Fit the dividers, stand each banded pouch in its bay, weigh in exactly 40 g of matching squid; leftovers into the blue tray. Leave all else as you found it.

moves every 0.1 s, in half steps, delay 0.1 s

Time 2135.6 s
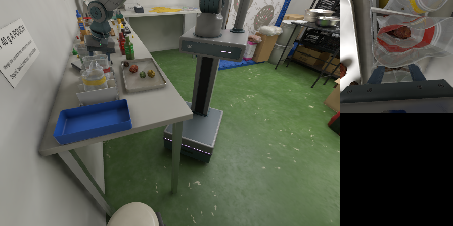C541 R419580423467594506419475447056e512477416

hold
hold
hold
hold
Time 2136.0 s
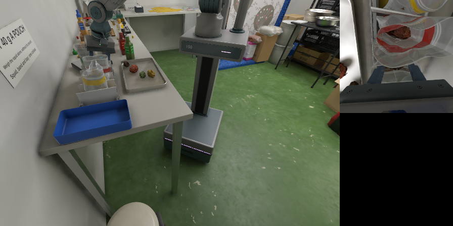C541 R419580423467594506419475447056e512477416

hold
hold
hold
hold
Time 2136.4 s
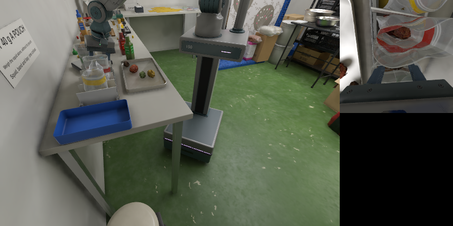C541 R419580423467594506419475447056e512477416

hold
hold
hold
hold
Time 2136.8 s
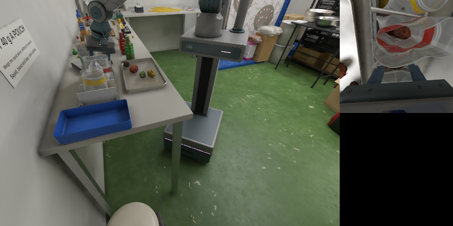C541 R419580423467594506419475447056e512477416

hold
hold
R503496501
R507492501500498500500
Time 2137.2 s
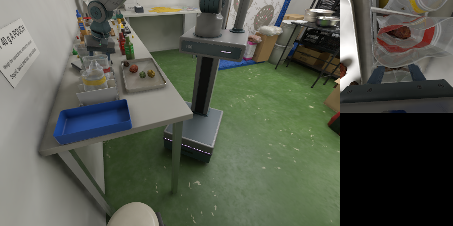C541 R419580423467594506419475447056e512477416

R511490500502496499500
R513490499503496497494
R513490499505496496500
R513488499504496494493
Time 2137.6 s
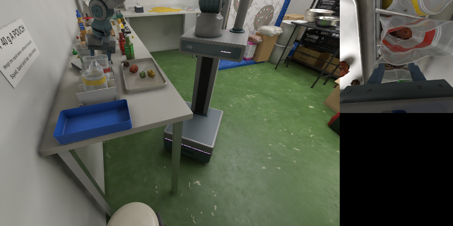C541 R421578423468595506420476445051e514476416

R514486498502498495500
R514484496502500495500
R512484497e514500492
R509486496503500497500
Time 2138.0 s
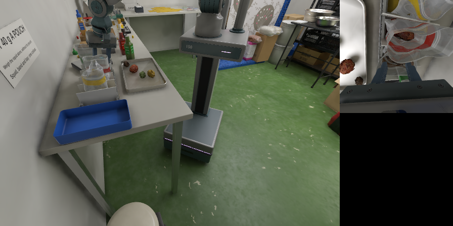C541 R423575423472596507420480444044e516474416

R505492498501502497497
hold
hold
hold
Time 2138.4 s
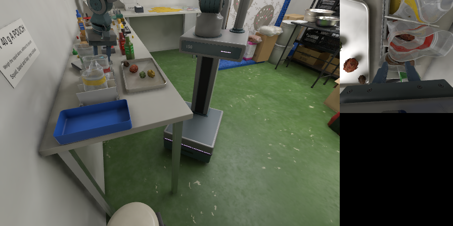C541 R425573422473596508419482444041e517475415

hold
hold
hold
hold
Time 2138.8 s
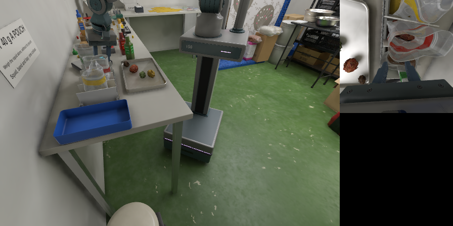C541 R425573422473596508419482444041e517475415

hold
hold
hold
hold
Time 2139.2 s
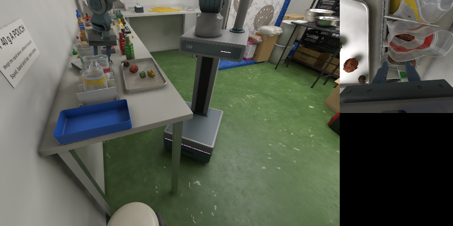C541 R425573422473596508419482444041e517475415

hold
hold
hold
hold
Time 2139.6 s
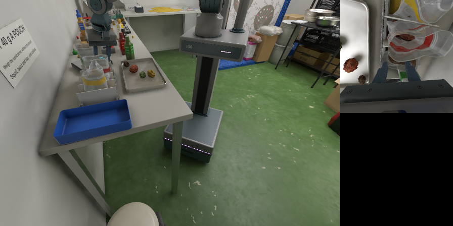C541 R425573422473596508419482444041e517475415

hold
hold
hold
hold
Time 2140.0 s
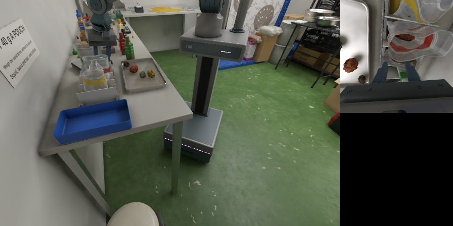C541 R425573422473596508419482444041e517475415

hold
hold
hold
hold
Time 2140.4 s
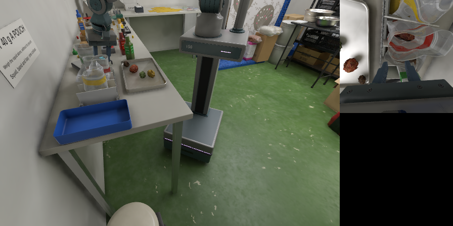C541 R425573422473596508419482444041e517475415

hold
hold
hold
hold
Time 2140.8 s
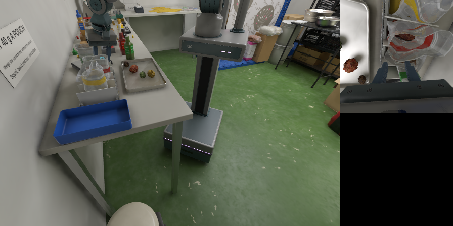C541 R425573422473596508419482444041e517475415

hold
hold
hold
hold
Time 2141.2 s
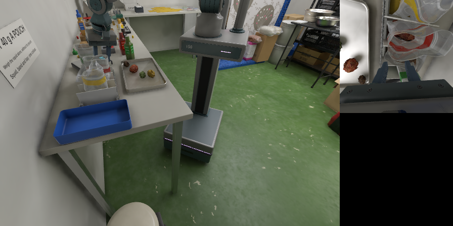C541 R425573422473596508419482444041e517475415

hold
hold
hold
hold
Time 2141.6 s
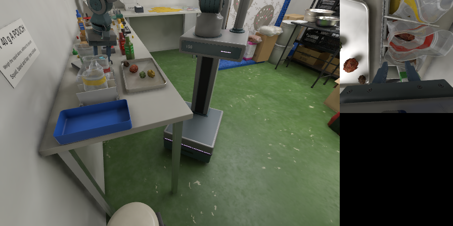C541 R425573422473596508419482444041e517475415

hold
hold
hold
hold
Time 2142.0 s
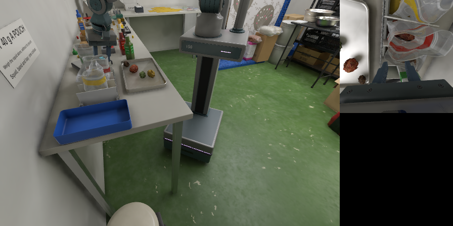C541 R425573422473596508419482444041e517475415

hold
hold
hold
hold
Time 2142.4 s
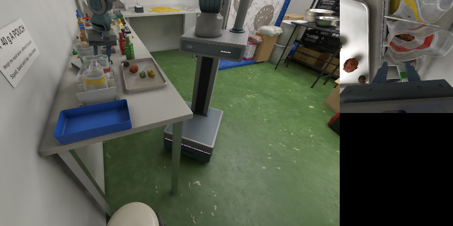C541 R425573422473596508419482444041e517475415

hold
hold
hold
hold
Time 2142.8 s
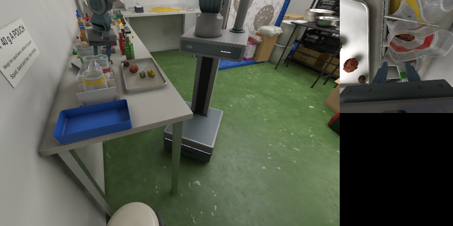C541 R425573422473596508419482444041e517475415

hold
hold
hold
hold
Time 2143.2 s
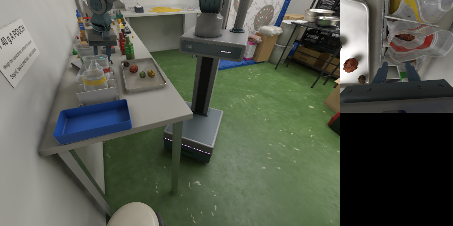C541 R425573422473596508419482444041e517475415

hold
hold
hold
hold
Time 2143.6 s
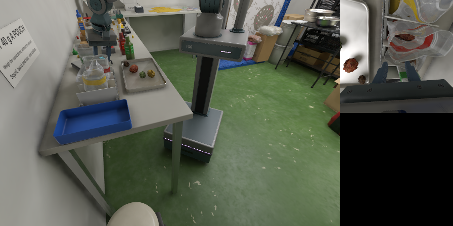C541 R425573422473596508419482444041e517475415

hold
hold
hold
hold
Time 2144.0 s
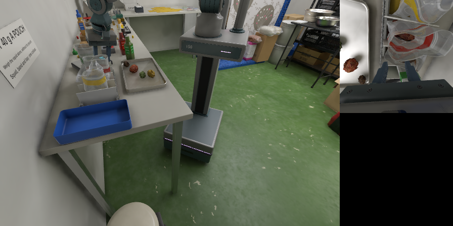C541 R425573422473596508419482444041e517475415

hold
hold
hold
hold
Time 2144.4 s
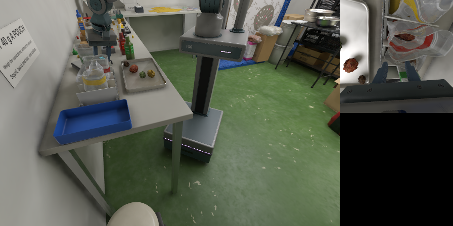C541 R425573422473596508419482444041e517475415

hold
hold
hold
hold
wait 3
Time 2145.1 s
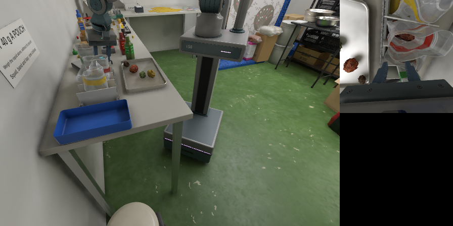C541 R425573422473596508419482444041e517475415

hold
hold
hold
hold
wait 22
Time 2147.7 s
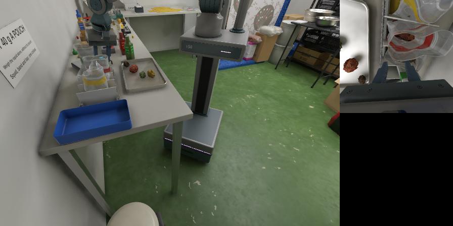C541 R425573422473596508419482444041e517475415

hold
hold
hold
hold
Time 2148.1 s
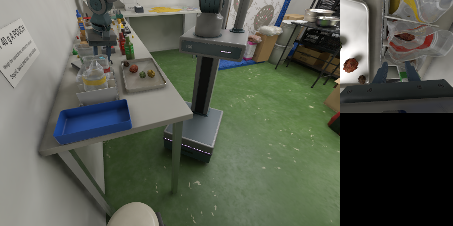C541 R425573422473596508419482444041e517475415

hold
hold
hold
hold
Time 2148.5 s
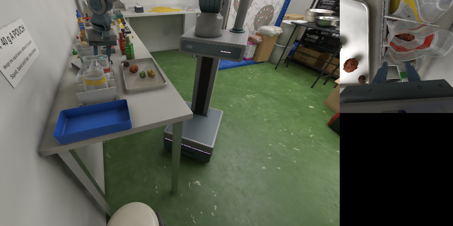C541 R425573422473596508419482444041e517475415

hold
hold
hold
hold
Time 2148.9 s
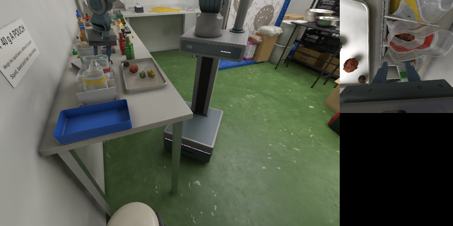C541 R425573422473596508419482444041e517475415

hold
hold
hold
hold
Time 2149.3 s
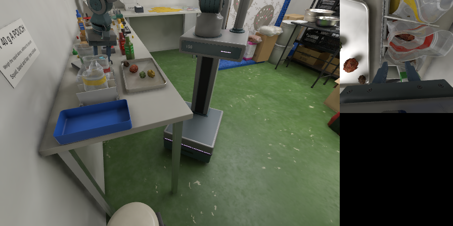C541 R425573422473596508419482444041e517475415

hold
hold
hold
hold
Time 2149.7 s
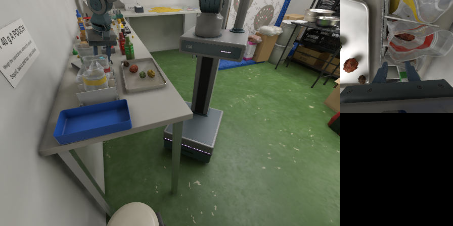C541 R425573422473596508419482444041e517475415

hold
hold
hold
hold
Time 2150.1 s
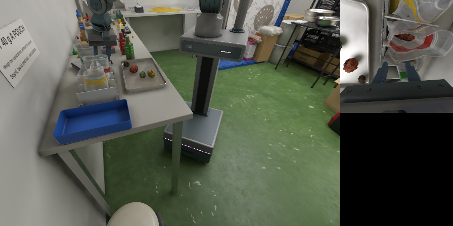C541 R425573422473596508419482444041e517475415

hold
hold
hold
hold
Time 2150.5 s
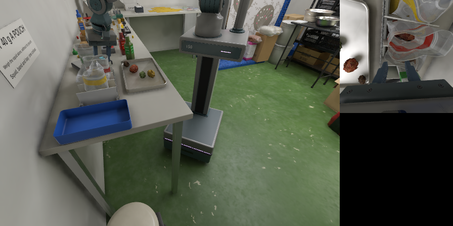C541 R425573422473596508419482444041e517475415

hold
hold
hold
hold
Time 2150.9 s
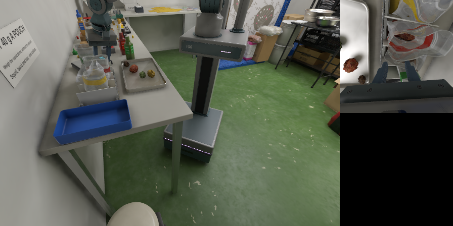C541 R425573422473596508419482444041e517475415

hold
hold
hold
hold
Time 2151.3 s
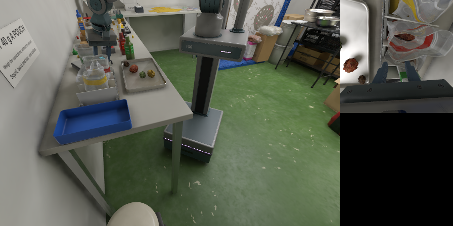C541 R425573422473596508419482444041e517475415

hold
hold
hold
hold
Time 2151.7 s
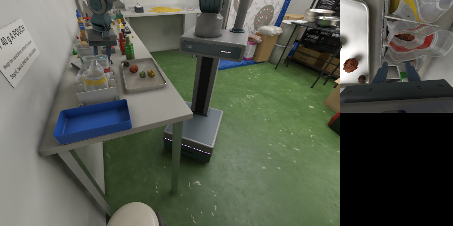C541 R425573422473596508419482444041e517475415

hold
hold
hold
hold
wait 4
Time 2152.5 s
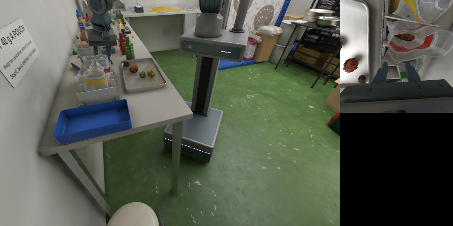C541 R425573422473596508419482444041e517475415

hold
hold
hold
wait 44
R503496497495496509500
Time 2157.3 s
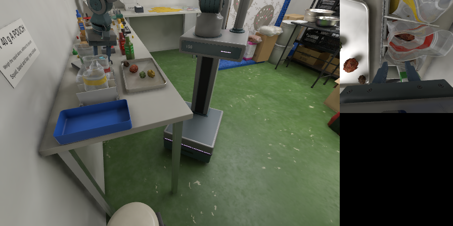C541 R425573422473596508419482444041e517475415

R506492493491492515500
R508486492487490521500
R504486494487492521500
R502486495486492523500
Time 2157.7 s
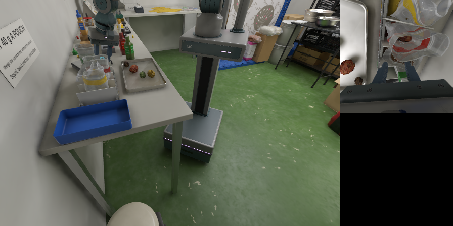C541 R426572421465594502423472442041e519469417

R502484495489490524500
R501488497494494516500
hold
hold
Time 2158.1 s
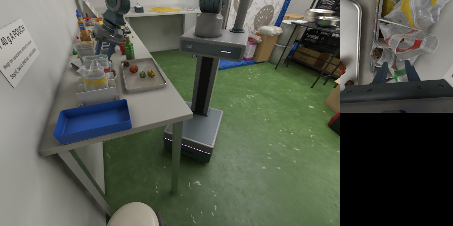C541 R426569420452587494432458440041e519458427

hold
hold
R500498500
hold
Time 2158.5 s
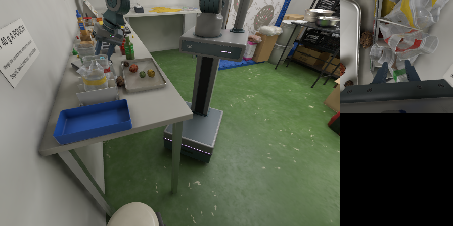C541 R426569420451587494432458440041e519458427

hold
hold
hold
hold
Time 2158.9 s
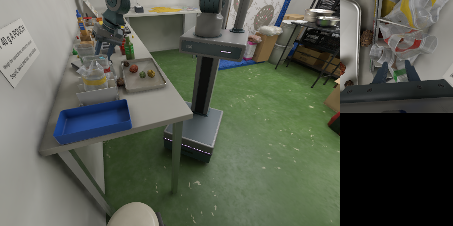C541 R426569420451587494432458440041e519458427

hold
hold
hold
hold
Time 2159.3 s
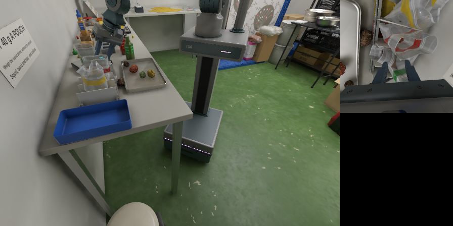C541 R426569420451587494432458440041e519458427

hold
hold
hold
hold
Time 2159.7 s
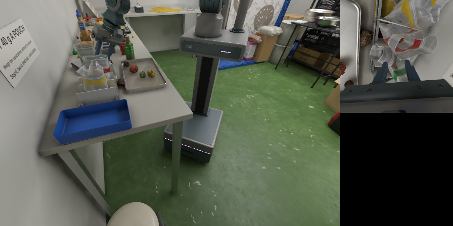C541 R426569420451587494432458440041e519458427

hold
hold
hold
hold
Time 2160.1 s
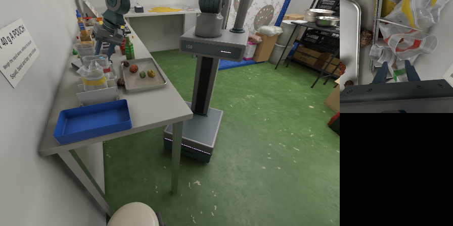C541 R426569420451587494432458440041e519458427

hold
hold
hold
R505498502496504506500
